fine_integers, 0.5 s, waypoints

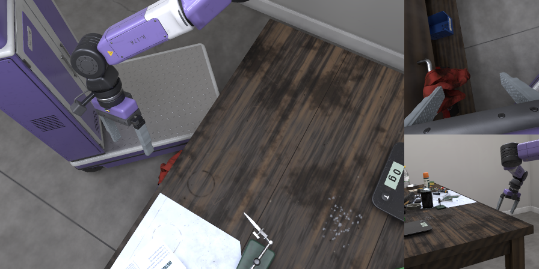R 27 -499 809, 3 -41 -91, -70 64 -31, 110. Camera 169 -872 1618, 5 39 -92, 97 -24 -5
2688,-49942,80940,11254,-27256,6056,11000

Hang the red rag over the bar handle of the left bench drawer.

2888,-49728,86518,11266,-27285,6023,11000
